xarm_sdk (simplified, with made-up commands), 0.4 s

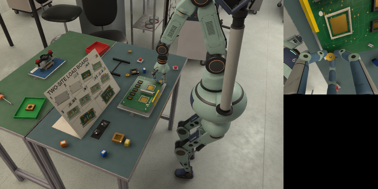R 275 -8 47, 0 1 -100, 55 -84 -1, 18, tips 0 -18 146, 15 8 146, -10 12 145. Base. Camera 160 1122 987, 15 -71 -68, -98 -21 1
arm.set_servo_cartesian([275.3, -8.3, 46.7, -179.6, 0.0, 33.2])
arm.set_gripper_position(109)
arm.move_thumb(0.0, -18.4, 145.7)
arm.move_index(14.6, 8.2, 145.8)
arm.move_middle(-10.2, 12.5, 145.3)
base.move(0.0, 0.0, 0.0)

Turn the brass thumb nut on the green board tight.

arm.set_servo_cartesian([275.0, -7.2, 48.1, -179.6, 0.0, 32.9])
arm.set_gripper_position(135)
arm.move_thumb(0.0, -21.8, 145.9)
arm.move_index(17.2, 10.3, 146.2)
arm.move_middle(-13.2, 14.1, 145.5)
base.move(-0.1, 0.0, 0.0)
